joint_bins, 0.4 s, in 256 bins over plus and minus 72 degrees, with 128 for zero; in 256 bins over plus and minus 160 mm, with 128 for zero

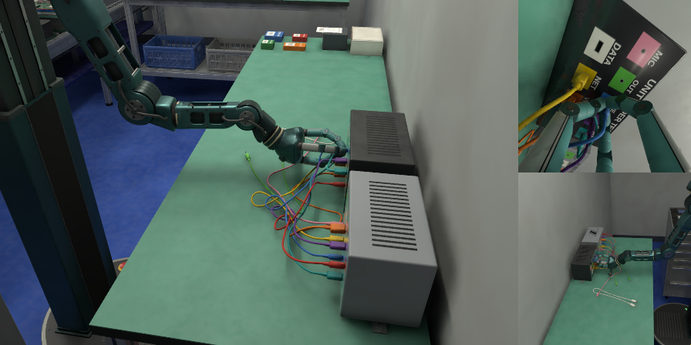R joints -7 15 76 -12 -42 16, 689 34 944, 100 -6 0, 0 0 100, 5, tips 0 -5 151, 8 5 150, -15 9 152. Torso joints 730. Base. Camera 660 -893 1488, -15 82 -56, 98 18 -1

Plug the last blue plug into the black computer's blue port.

128 126 131 128 127 128 10 128 128 128 128 128 128 128 128 128 128 128 128 128
